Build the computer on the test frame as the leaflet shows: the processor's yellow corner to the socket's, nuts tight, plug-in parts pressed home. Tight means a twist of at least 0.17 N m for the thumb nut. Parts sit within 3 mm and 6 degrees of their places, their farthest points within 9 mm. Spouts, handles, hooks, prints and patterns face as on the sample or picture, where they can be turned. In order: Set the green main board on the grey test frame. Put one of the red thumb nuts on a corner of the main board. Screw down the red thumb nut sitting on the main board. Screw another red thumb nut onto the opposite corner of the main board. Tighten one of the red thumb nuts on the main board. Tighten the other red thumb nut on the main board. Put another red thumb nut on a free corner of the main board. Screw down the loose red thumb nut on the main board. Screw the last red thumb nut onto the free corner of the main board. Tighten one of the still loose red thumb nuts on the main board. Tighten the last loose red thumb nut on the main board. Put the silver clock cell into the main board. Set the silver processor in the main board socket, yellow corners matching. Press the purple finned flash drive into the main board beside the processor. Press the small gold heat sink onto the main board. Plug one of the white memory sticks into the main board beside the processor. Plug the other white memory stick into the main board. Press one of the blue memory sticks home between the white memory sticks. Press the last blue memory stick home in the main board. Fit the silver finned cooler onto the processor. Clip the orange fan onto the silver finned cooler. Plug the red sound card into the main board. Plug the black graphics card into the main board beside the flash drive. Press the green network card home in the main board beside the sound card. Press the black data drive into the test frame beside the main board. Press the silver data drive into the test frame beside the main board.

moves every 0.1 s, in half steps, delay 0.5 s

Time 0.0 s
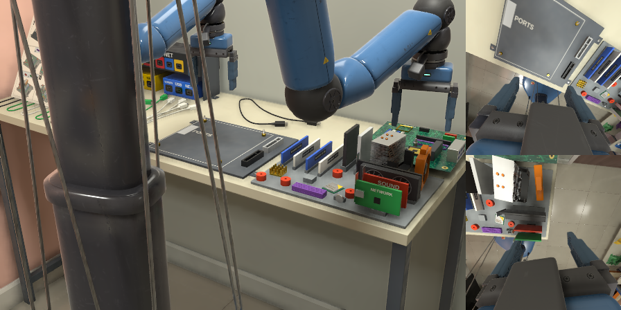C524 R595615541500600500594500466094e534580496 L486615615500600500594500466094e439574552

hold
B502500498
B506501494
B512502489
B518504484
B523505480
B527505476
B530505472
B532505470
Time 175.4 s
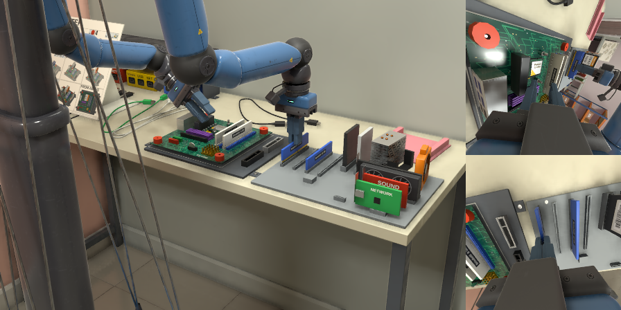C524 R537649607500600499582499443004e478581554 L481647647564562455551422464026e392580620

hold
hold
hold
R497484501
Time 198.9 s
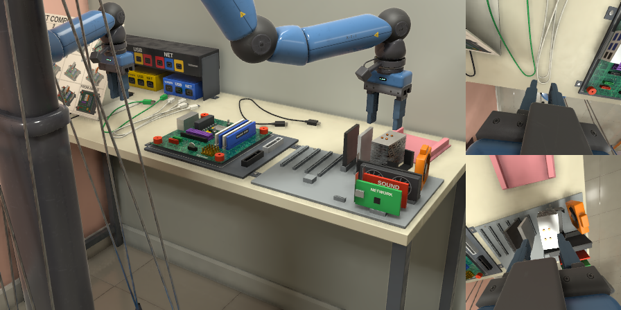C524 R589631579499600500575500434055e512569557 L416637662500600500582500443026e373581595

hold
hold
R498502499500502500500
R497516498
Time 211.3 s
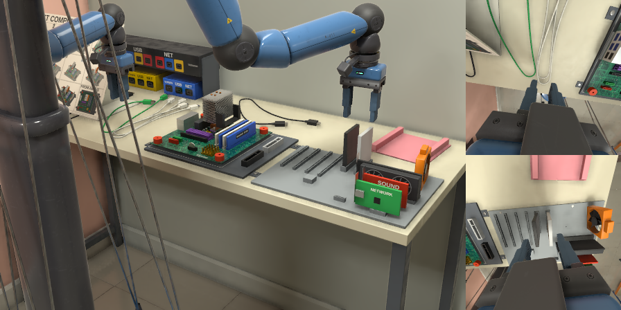C524 R580629586500600501587501452054e507572557 L416638662500600500582500442026e373581595

R534530478
R514530492
R505516499
R502506501
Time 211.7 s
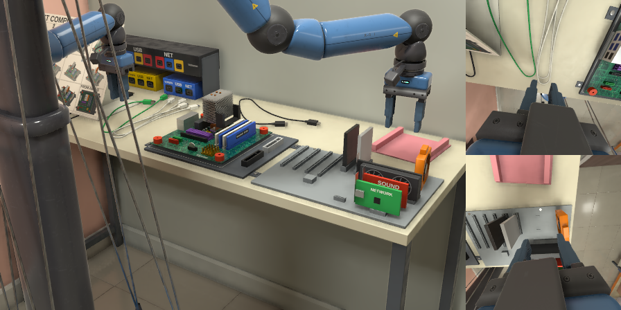C524 R600630571499600501589501454054e525561555 L416638662500600500582500442026e373581595

hold
hold
hold
hold
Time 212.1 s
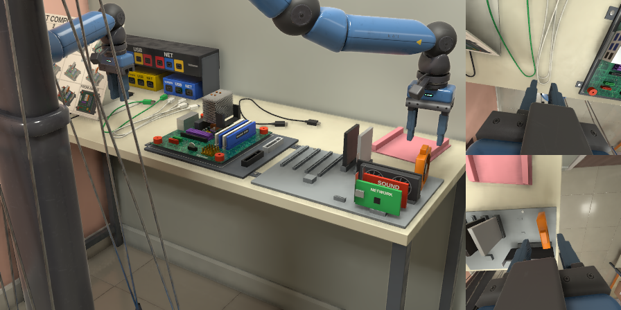C524 R607635567499600501589501454054e532555554 L416638662500600500582500442026e373581595

hold
hold
hold
hold
R498512499498500499470
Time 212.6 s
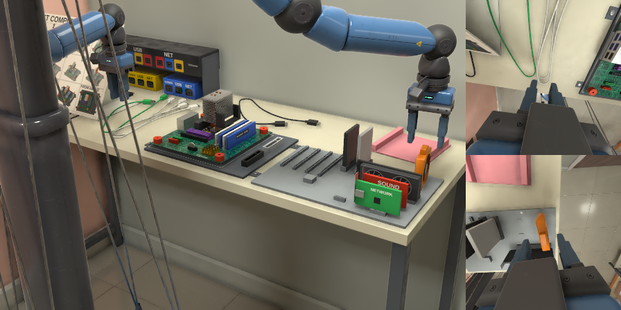C524 R607636567500600501589501454054e532555554 L416638662500600500582500442026e373581595

R498522499
R497522501
R500518500
R500510500
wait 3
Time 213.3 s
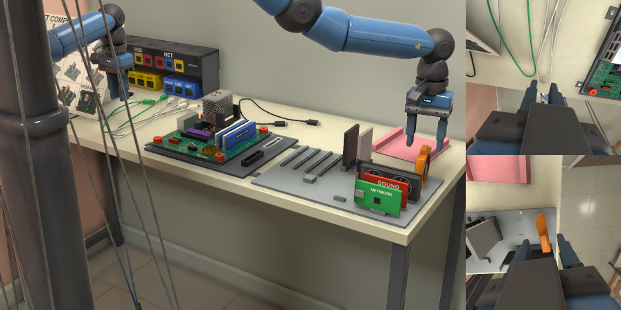C524 R607639567500600500589500454043e533554555 L416638662500600500582500442026e373581595

hold
R500500500500500500482
hold
hold
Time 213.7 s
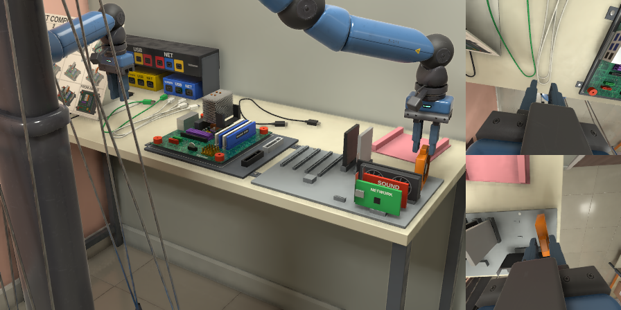C524 R607641567500600500589500454024e533553555 L416638662500600500582500442026e373581595

hold
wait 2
R500490500
R500472500
R500452500
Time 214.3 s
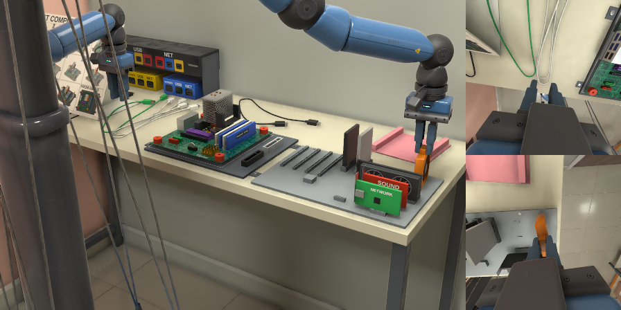C524 R607641567500600500589500454013e533553555 L416638662500600500582500442026e373581595

R500434500
R495424501
R487420506
R470424520500502500500
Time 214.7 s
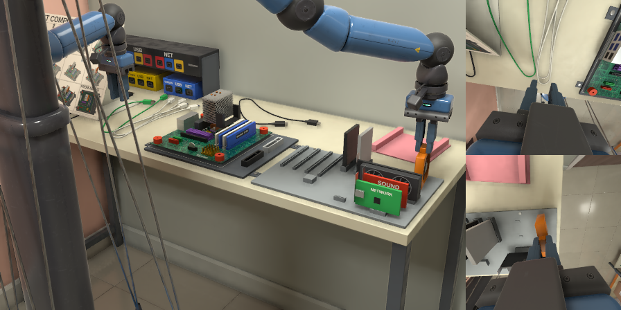C524 R607638567500600500589500454013e532555554 L416638662500600500582500442026e373581595

R445438540
R421458556
R404478567499502502500
R395492571499504502500
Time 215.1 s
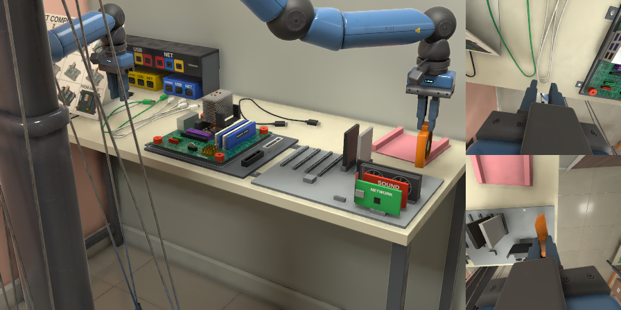C524 R606622567501600500589499454013e527559554 L416638662500600500582500442026e373581595

R394498573502504501500
R394498573502504501500
R396498572501504503500
R396498572502504501500
